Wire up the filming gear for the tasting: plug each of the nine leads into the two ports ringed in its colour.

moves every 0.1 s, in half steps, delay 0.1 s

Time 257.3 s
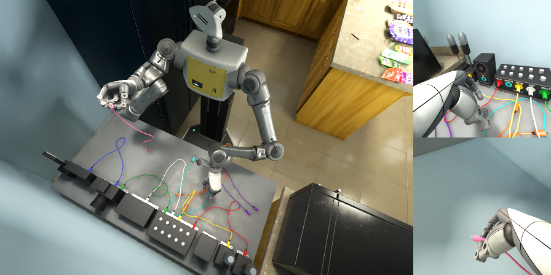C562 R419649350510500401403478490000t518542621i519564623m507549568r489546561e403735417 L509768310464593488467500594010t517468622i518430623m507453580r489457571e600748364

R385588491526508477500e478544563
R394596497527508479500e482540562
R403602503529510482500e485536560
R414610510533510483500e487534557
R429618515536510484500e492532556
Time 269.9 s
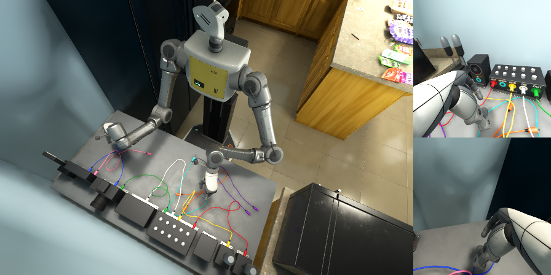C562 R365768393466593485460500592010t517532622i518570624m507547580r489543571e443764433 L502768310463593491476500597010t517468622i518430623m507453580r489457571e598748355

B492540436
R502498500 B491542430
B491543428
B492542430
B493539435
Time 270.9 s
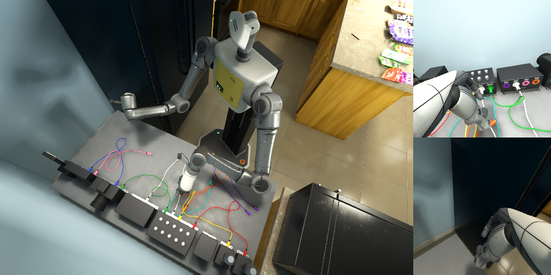C562 R380768447462593500500500600010t517532622i518570624m507547580r489543571e468764453 L473768316463593507517500599010t517468622i518430623m507453580r489457571e579748320

hold
hold
hold
hold
R510506484500482502500
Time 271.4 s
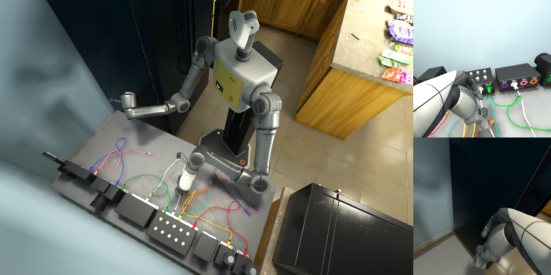C562 R380768448462593500500500600010t517532622i518570624m507547580r489543571e469764454 L472768317463593507517500598010t517468622i518430623m507453580r489457571e578748320

R518514467500464502500
R524518456500450502500e533530534
R523520452499440504500e529532556
R523522452497436503500e530532558
R523520452498432502500e529526554
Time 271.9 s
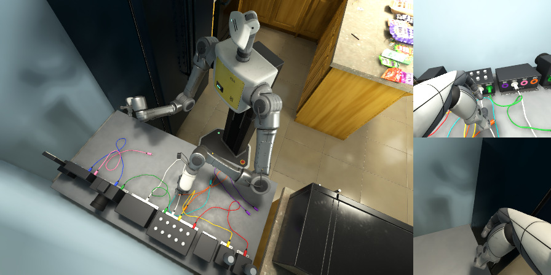C562 R385772437464592485460499591010t517532622i518570624m507547580r489543571e476770461 L472768317463593507517500598010t517468622i518430623m507453580r489457571e578748320

R521516453498432502500e522522558
R518514455495432503500e496516583
R518514457495430503500e472508606
R517514459496430501500e470500598
R517514459494432499500e477494575
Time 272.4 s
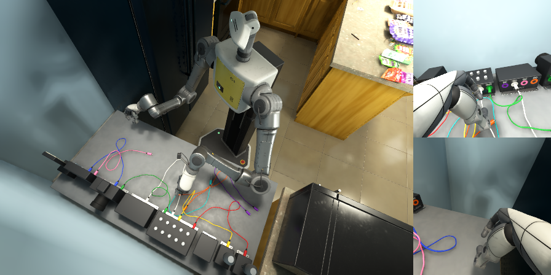C562 R391777422479591464413499549010t517532622i518570624m507547580r489543571e478775481 L472768317463593507517500598010t517468622i518430623m507453580r489457571e578748320

R518512457494432499500
R516510456494430501500
R516512456494430501500
R515514458494432499500
R516514456494432499500
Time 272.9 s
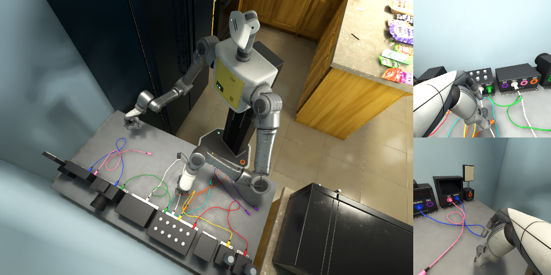C562 R397782408509590456402500480010t517532622i518570624m507547580r489543571e468771500 L472768317463593507517500598010t517468622i518430623m507453580r489457571e578748320

R516514454494432499500
R515516452497432497500
R515520450497432497500
R515522450497432497500
R518524449497434497500
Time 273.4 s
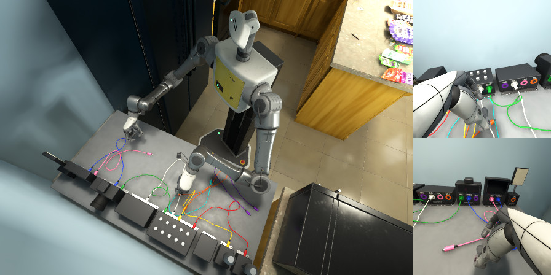C562 R402787396534588467429501429010t517532622i518570624m507547580r489543571e454761503 L472768317463593507517500598010t517468622i518430623m507453580r489457571e578748320

R518524447497436497500
R517522451497446497500
R515518458497458497500
R507512477498476498500
hold
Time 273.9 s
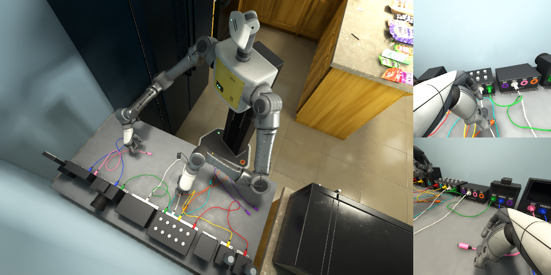C562 R407794384548586486472500404010t517532622i518570624m507547580r489543571e440750488 L472768317463593507517500598010t517468622i518430623m507453580r489457571e578748320

hold
hold
R526516494500498500500
R546536486500496500500
R548538486500496502500
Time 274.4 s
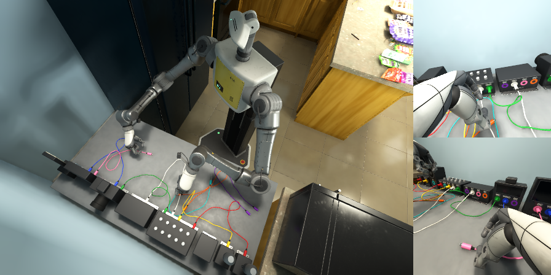C562 R410797382549586487475500403010t517532622i518570624m507547580r489543571e440750486 L472768317463593507517500598010t517468622i518430623m507453580r489457571e578748320

R539530490500496502500
R526528495
R515528499
R506524499
R502516500
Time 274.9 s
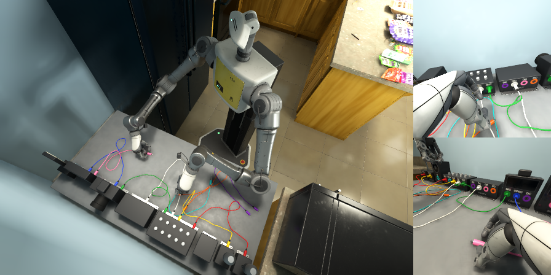C562 R418807380548587488477500403010t517532622i518570624m507547580r489543571e445755484 L472768317463593507517500598010t517468622i518430623m507453580r489457571e578748320

R502508502
hold
hold
Rt500501500i500498500
R500498500500500498500t501505500i501494500
hold
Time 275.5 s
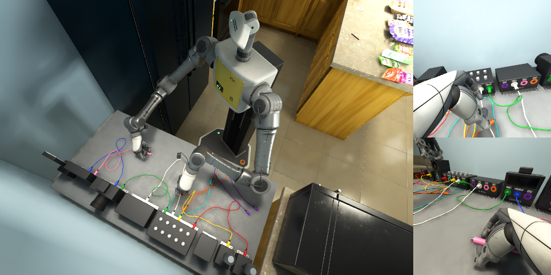C562 R418808380548587488477500403010t517532622i518569624m507547580r489543571e446756484 L472768317463593507517500598010t517468622i518430623m507453580r489457571e578748320

Rt501505500i501494500
Rt501505500i501494500
Rt500500501i500494500
Rt501514494i502485491m500500498r500500499
Rt504529485i506473480m500500496r500500497
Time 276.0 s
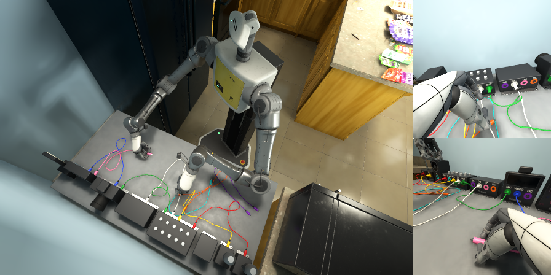C562 R418808380549586488477500403002t517537623i519563625m507547580r489543571e445755483 L472768317463593507517500598010t517468622i518430623m507453580r489457571e578748320

Rt506541474i509466469
R502498502t505539476i508468472m500500497r500500497
Rt506540476i509467473m500500497r500500497
Rt505538476i508465472m500500497r500500497
R502494502t505537477i509464472m500500497r500500497
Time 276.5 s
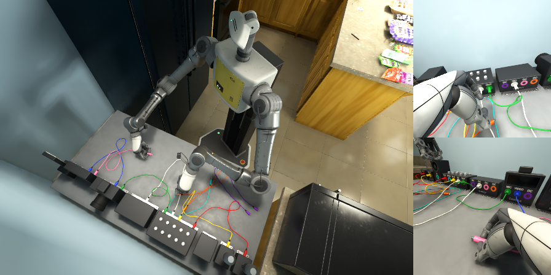C562 R418808380549586488477500403000t518542622i519563622m507547574r489543566e445755483 L472768317463593507517500598010t517468622i518430623m507453580r489457571e578748320

R502482502500498500500t505536476m500500497r500501497
R502466502t505536476i509463471m500500497r500501497
R500452500t505536476m500500497r500501497
R502444502t505536476m500500497r500501498
R502438502t505535477m500501498r500501498
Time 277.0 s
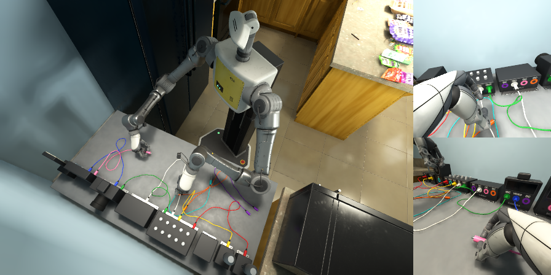C562 R418798380549586489477500403000t518542622i519564623m507547570r489545562e443753485 L472768317463593507517500598010t517468622i518430623m507453580r489457571e578748320

R502436502t505535476m500501498r500501499
R502442500t505535476m500501499r500502499
R502452500t504535476
R502472502t504535477
Rt504535477
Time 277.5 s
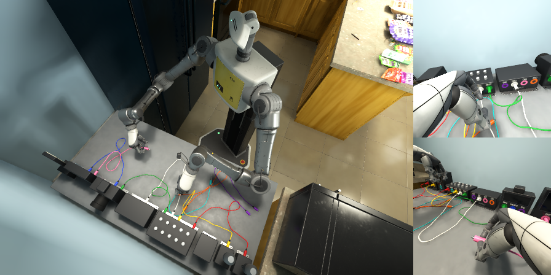C562 R418785380549586489477500403000t518542622i519564622m507548568r489547560e440750487 L472768317463593507517500598010t517468622i518430623m507453580r489457571e578748320

Rt504535477
Rt504535476
Rt504535476
Rt504535476
Rt504535476 B500499502
Rt504535476 B501495510
Rt504535476 B502490522
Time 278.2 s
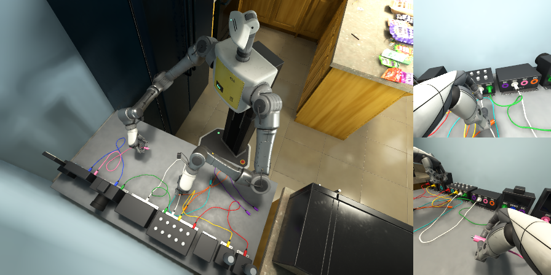C562 R418785379549586489479500402000t518542622i519564623m507548568r489547560e439750486 L474768316463593506516500599010t517468622i518430623m507453580r489457571e579748320

R500498502t504535476 B502486534
Rt504535476 B503482544
Rt504535476 B504477553
Rt504535476 B505473561
Rt504535476 B506471567
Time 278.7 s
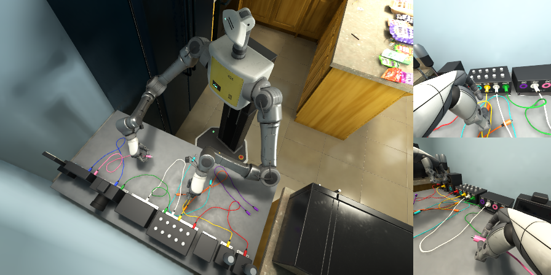C562 R425785362550586498496500400000t518542622i519564623m507548568r489547560e426750471 L491768310462593500498500600010t517468622i518430623m507453580r489457571e594748333

Rt504535476 B506469573
Rt504535476 B506468576
Rt504535476 B507468577
R502498502t504535476 B507468576
Rt504535476i509462472 B506469573
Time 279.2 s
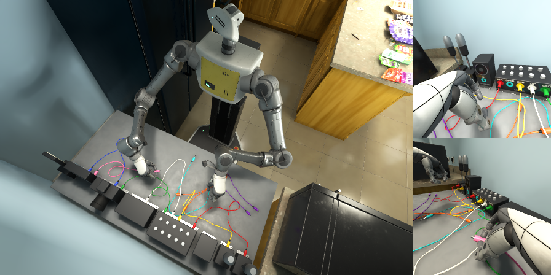C562 R442785338549586513525500403000t518542622i519564623m507548568r489547560e413750443 L520768308464593489470500595010t517468622i518430623m507453580r489457571e613748359

Rt504535476 B506471569
Rt504535476 B505473563
Rt504535476 B504476556
Rt504535476 B504480547
Rt504535476 B503485537
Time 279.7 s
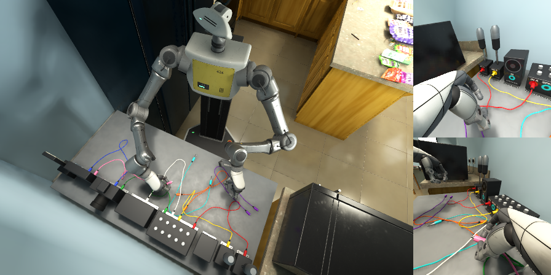C562 R460785324545586524546500411000t518542622i519564623m507548568r489547560e408750419 L543768312467593481449500586010t517468622i518430623m507453580r489457571e622748383

R502498500498500500500t504535476 B502489526
Rt504535476 B501494514
Rt504535476
Rt504535476
Rt504535476
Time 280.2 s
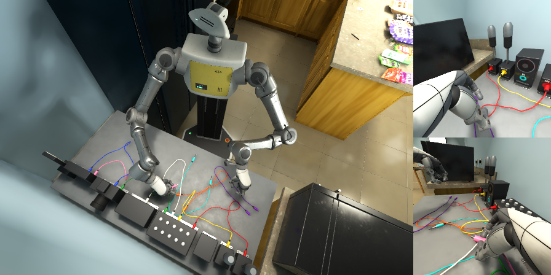C562 R465785321544586525551500414000t518542622i519564623m507548568r489547560e407750414 L548768313468593479445500583010t517468622i518430623m507453580r489457571e623748388

R500498502t504535476 L500498502
Rt504535476
Rt504535476
Rt503535476
Rt503535476
Rt503535476
Rt503535476
R493498503500508500500t503535476
